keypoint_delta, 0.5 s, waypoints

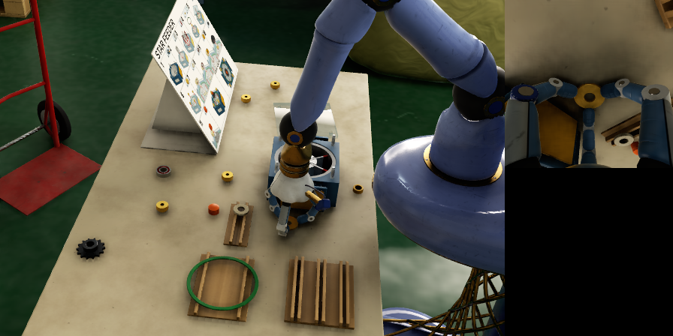R 119 980 1070, 0 100 0, -98 0 -20, 36, tips 0 -26 132, 23 13 132, -23 13 132. Base. Camera 980, 3 61 79, 100 -4 0

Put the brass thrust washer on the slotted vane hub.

R500487500485501496515501502t500504498i495497498m505497498
